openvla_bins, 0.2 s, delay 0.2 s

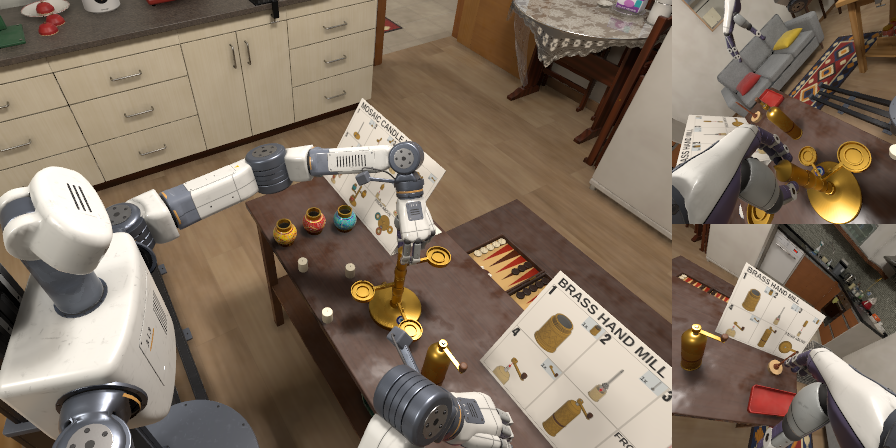R 190 321 708, 0 69 72, 98 -16 15, 96, tips 15 -12 123, 21 106 124, 4 106 125, -13 107 122, -28 104 102. L 158 66 1057, 0 69 72, -20 -71 68, 25, tips 16 -25 124, 23 -66 126, 6 -65 125, -10 -42 56, -22 -42 51. Base. Camera 1044, 0 -69 -72

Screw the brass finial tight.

128 128 128 128 128 128 255 128 128 128 128 128 128 128 128 128 128 128 128 128 128 128 128 128 128 127 78 76 90 128 127 128 128 128 127 128 128 128 128 129 131 129 130 131 128 128 128
